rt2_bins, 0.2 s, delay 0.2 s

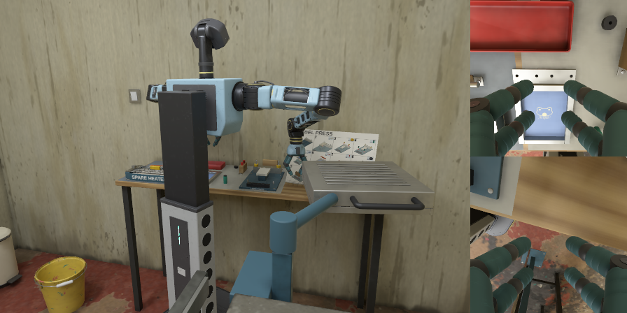R 315 -301 973, -7 -5 -100, 61 -79 0, 33, tips 19 -25 131, 19 25 131, -19 25 131, -19 -24 131. L 398 278 1031, 0 0 -100, 34 -94 0, 29, tips 19 22 131, 19 -23 131, -19 -23 131, -19 22 131. Base. Camera -1045 -942 1426, 78 57 -25, 58 -81 -2

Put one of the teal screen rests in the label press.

0 141 92 128 130 124 97 178 128 128 128 128 128 128 128 128 128 128 128 128 128 128 128 128 128 128 188 128 128 128 128 128 128 128 128 128 128 128 128 128 128 128
